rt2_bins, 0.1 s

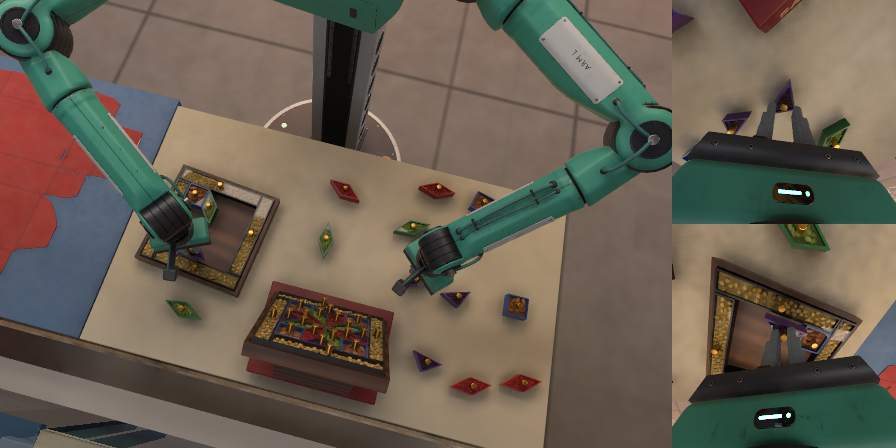R 608 -110 78, 0 -1 -100, 53 -85 0, 11. L 477 383 57, 0 0 -100, -64 -77 0, 24. Base. Camera 806 247 1139, -33 -7 -94, -35 93 5

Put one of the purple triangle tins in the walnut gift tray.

0 129 128 122 128 128 128 255 128 128 125 128 128 128 199 128 128 128
